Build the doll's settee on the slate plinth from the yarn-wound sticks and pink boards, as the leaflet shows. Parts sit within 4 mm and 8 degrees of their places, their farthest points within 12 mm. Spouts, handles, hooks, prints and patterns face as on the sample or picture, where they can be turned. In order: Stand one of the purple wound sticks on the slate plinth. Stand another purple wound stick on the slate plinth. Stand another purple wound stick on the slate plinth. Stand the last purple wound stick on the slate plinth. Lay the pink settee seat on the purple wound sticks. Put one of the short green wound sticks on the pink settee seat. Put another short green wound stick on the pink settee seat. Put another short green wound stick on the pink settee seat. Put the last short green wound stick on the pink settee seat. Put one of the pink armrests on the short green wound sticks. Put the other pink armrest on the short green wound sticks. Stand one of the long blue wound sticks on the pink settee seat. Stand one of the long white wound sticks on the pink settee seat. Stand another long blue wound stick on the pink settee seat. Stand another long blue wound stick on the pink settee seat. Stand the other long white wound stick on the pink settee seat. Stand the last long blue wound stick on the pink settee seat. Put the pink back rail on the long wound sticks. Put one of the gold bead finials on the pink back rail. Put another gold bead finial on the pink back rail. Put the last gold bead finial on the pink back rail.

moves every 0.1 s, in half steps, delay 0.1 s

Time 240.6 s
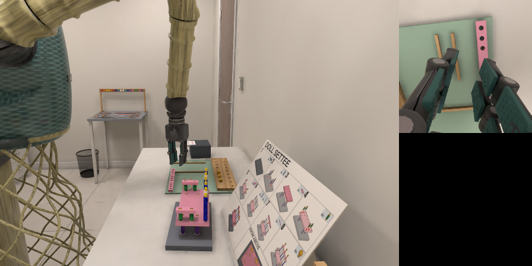C514 R478591501501600503406500534029e485429438

R473526545503464500500
R475528540503466500500
R480528531500470500500
R488524519500478500500e505524521
R493520510500486500500
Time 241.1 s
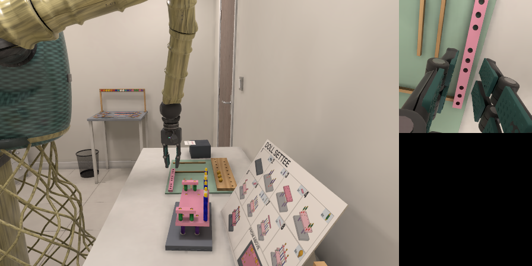C514 R471598512500600504400500502029e486436451

hold
hold
R500500500
hold
hold
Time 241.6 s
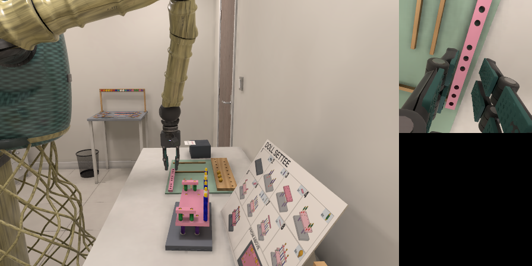C514 R470601513500600504400500496029e486439452

hold
R500512500
R500526500
R499542499
R500550500
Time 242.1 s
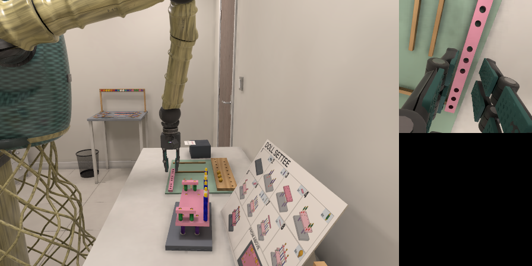C514 R470604513500600504400500496029e487441453

R500544500
R500530500
R499520499
R500514500
R501508501e505512491
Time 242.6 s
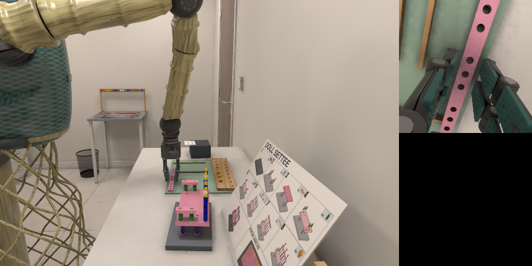C514 R470614513500600504400500496029e488449457

Re504506493
hold
R497498500501500499471
R497500500
R500500500
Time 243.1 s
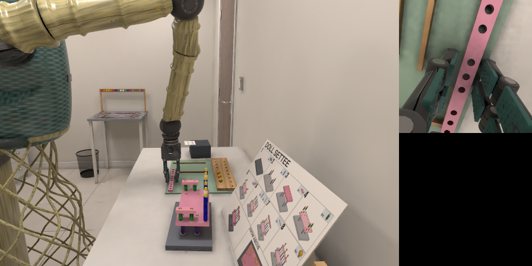C514 R470615513500600504400500496029e489451456

hold
hold
hold
R500484500
R501464499
R505438486
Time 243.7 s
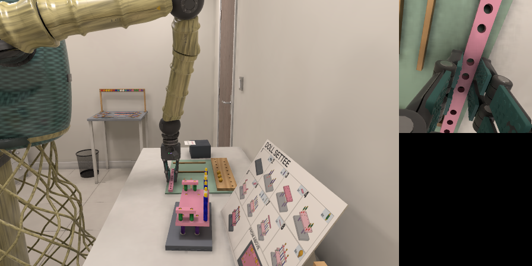C514 R470614513500600504400500496018e489450456

R510420471499500501500e486428453
R520418451499502501500e486426428
R529426432e486434417
R534436418499502501500e485444409
R537448412497504500500e486454402
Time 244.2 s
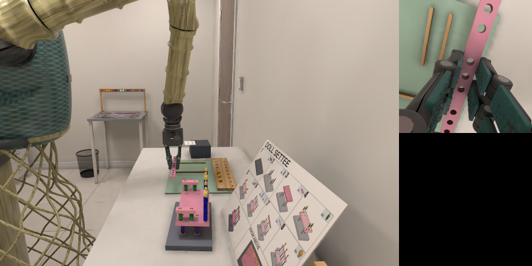C514 R474595503500600504400500497018e485432442

R538456410497504500500e485464400
R539462406e482470400
R540466404497502500500e479476398
R540468404e475480399
R540468404497502500500e471482398
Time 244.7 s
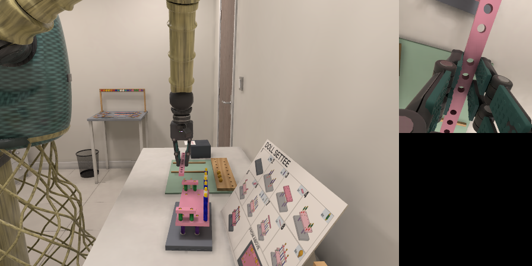C514 R486583478500600503400500499018e481422414

R539468406497504500500e468486398
R540468404e464488403
R540470404497502500500e461492403
R540470404497502500500e458496406
R539474409497502500500e460500416
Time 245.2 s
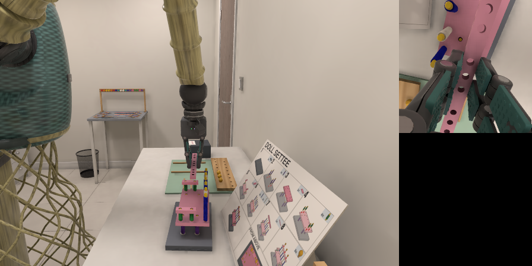C514 R497574453500600502400500502018e472418386

R534490423497502500500e473508438
R525510439e487516461
R517524467497502500500e502516486
R505528488e512516505
R500518500499500499500e510508509
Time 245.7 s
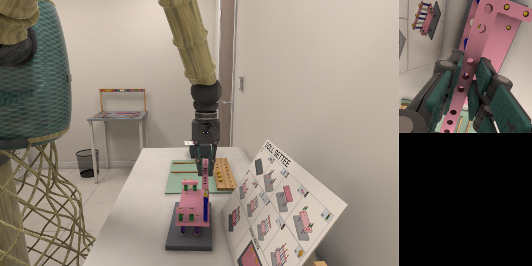C514 R505574434499600501400499504018e467421370

hold
R499498501
hold
R501500501
R500502503
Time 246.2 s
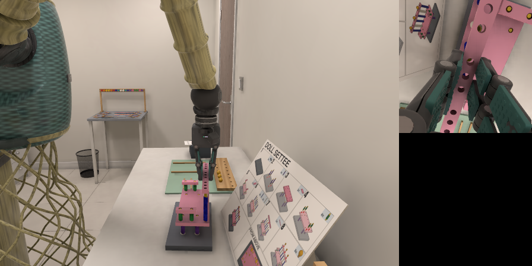C514 R505576434500600500400500504018e468422371

R500506503
R500506503
R500506503
R499506501
hold
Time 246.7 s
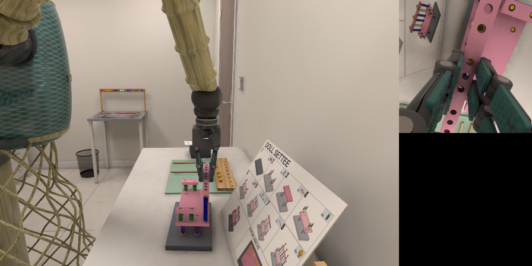C514 R506577434500600500400500504018e469423372

R499502499
hold
R500502500
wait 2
R499504501501500499500
R497508500
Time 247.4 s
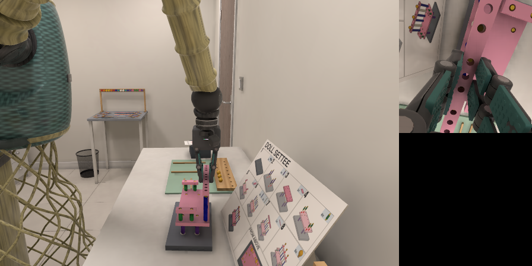C514 R506578434500600500400500504018e469423372

R497508500500500497500
R496508502
R496508502
R499510501
R500510500
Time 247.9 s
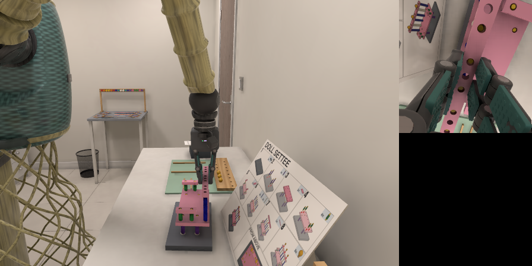C514 R505579434502600500400502504018e470423374

R500510500
hold
hold
R497504500499500501511
R497500500
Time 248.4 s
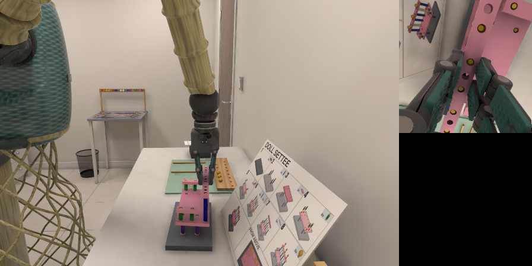C514 R505580434502600500400502504019e470423374

R500498500500500500500
hold
R499498501
hold
hold
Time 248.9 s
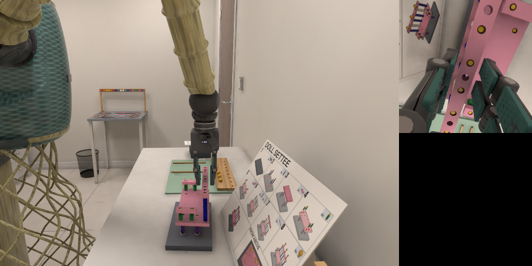C514 R505580434501600500400501504029e470423374

hold
R499482501
R502466504e484484485
R511458515500502500500e485484489
R521460530e496488504
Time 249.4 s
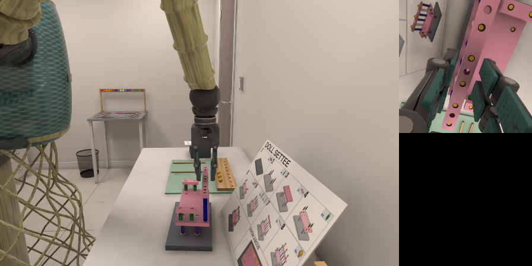C514 R506575435501600500400501504029e468421373

R538480550500504500500e517500532
R549504571500506500500e538516559
R550526582499508501500e551530575
R547534585500508500500
R540538587500506500500
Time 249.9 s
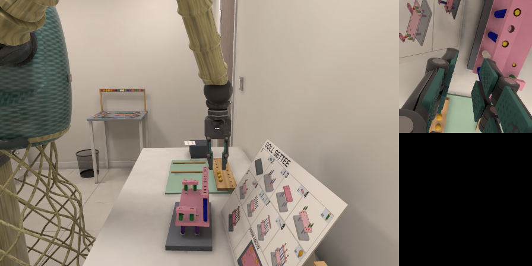C514 R516575452500600499400500509029e474423383

R534540590501506499500
R529542593503508500500e541542580
R523542594503508500500e535544578
R516542593500508500500e531542582
R509542594501506499500e527540586
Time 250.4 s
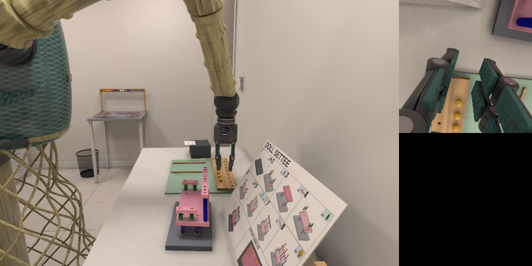C514 R524586476499600500401499516029e485434406

R504540598501506499500e523538585
R498540595501506499500e518540584
R495540587501506499500e514540580
R492538574501506499500
R494534548
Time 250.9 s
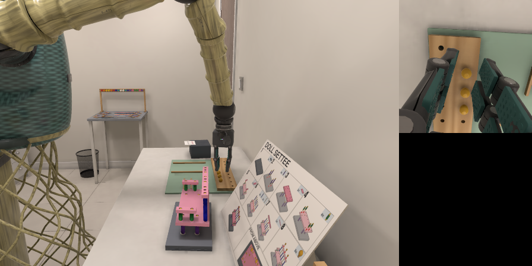C514 R523597501499600500402499521029e491445429

R494526524500502500500
R497516506
R500504500
hold
hold
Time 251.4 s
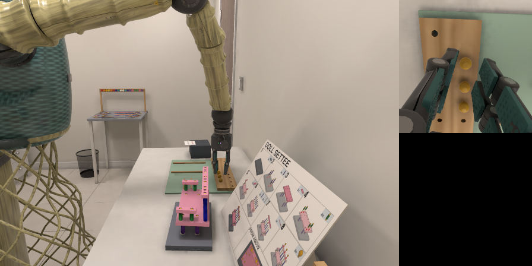C514 R523602506499600500403499523029e492450436

R499512501
R500526503
R500536500
R500538500
R500530500
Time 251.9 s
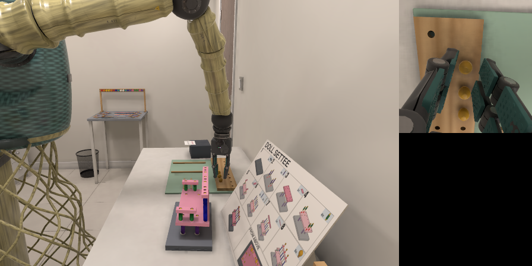C514 R523608506499600500403499523029e492454438

R499518501e503516500
R499508501
R500502500
hold
R500498500501500499486
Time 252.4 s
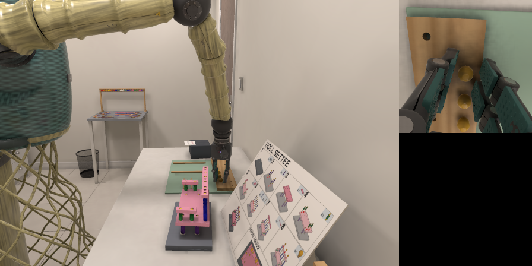C514 R523611506499600500403499523029e493458439

hold
hold
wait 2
R500502500
R500504500
R499504501
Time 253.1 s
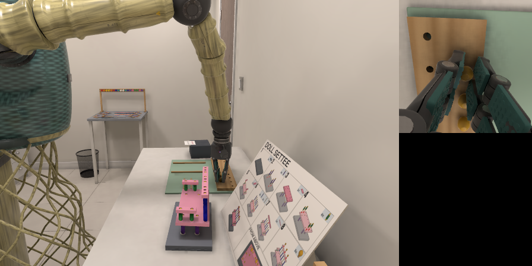C514 R523611506500600501403500523015e493457439

R499504501
R500502500500500500492
R500502500500500500485
hold
hold
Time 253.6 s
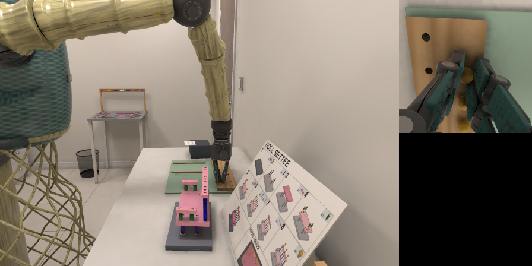C514 R523612506500600501403500523014e493458439

hold
hold
R500484500
R500466497
R502452483
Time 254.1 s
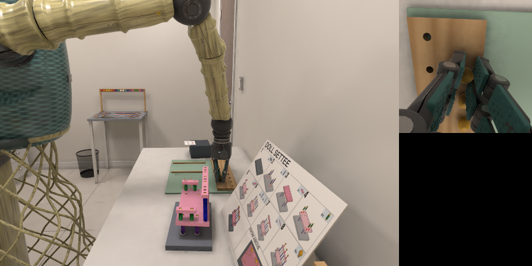C514 R523610506500600501403500523013e493457439

R502450464499498501500
R507450439499496501500e492460431
R506456416499494501500e491466414
R504458404501494501500
R501458404501494501500
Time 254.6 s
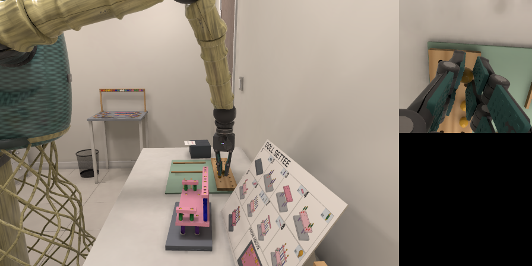C514 R524597491500600501402500520013e491446425

R495460404499494501500
R492460407497494500500e474464415
R488460406497494500500
R484458405500494500500
R480458406500494500500
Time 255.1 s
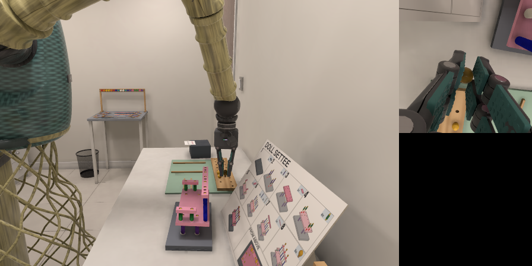C514 R523586465500600501401500514013e485436402

R477460409499494501500e459470411
R471460409499494501500e454474410
R468460410499494501500e449472411
R464460411499494501500e445472415
R460462413499496501500e441474417
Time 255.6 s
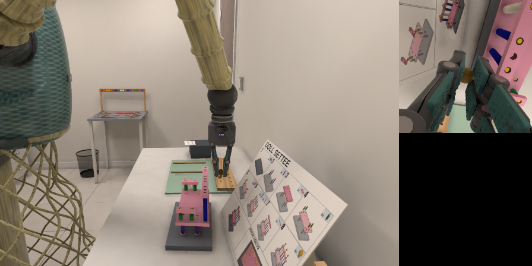C514 R516575440500600501400500508013e473427377

R457464416499496501500e435476417
R456468420499494501500e435482423
R460486434e449490440
R469506451497496500500e470500462
R483522474e494508486
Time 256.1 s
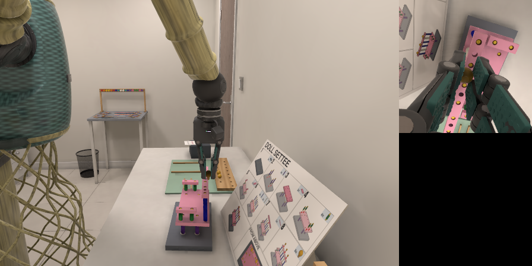C514 R506569419500600501400500504013e457422355

R497524492e509510502
R500516500e510506507
R499506501e504502501
hold
hold
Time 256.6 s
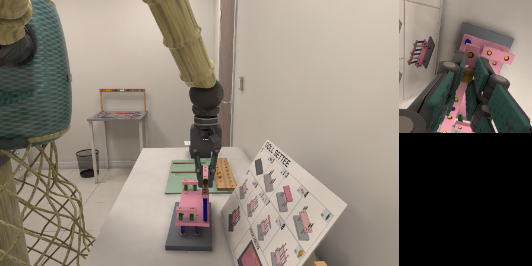C514 R505573416500600500400500503013e457424354

R499504501
R499508501
R497508500
hold
R500502500
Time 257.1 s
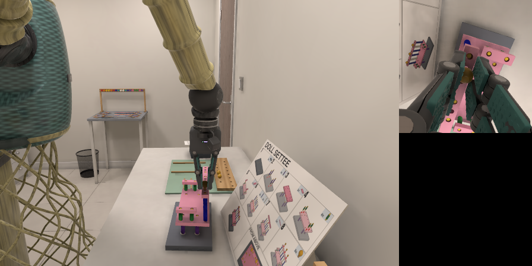C514 R504574416500600500400500503013e458424354

R500502500500508500500
R499502501500544500500
R499502501500584500500
R500502503500604500500e512476535
R500502503500592500500
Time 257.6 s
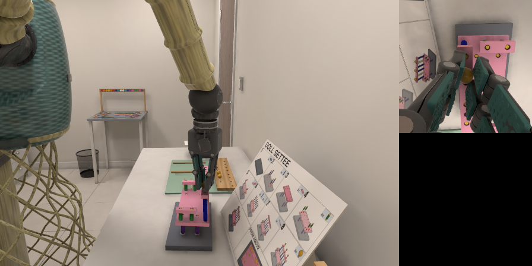C514 R504575416500600500410500544013e459421358

R500504500500518500500
R500504500500440500500e495520476
R500506500500400500500
R500506500500390500500e492534461
R499506501500390500500
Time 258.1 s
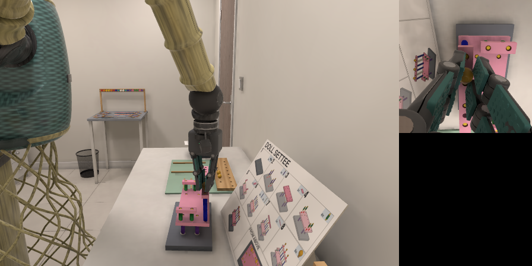C514 R505576416500600500402500522013e459422358

R499506501500392500500e493530469
R500504503500392500500
R501504501500402500500e493526475
R501502501500472500500
R499502501500552500500
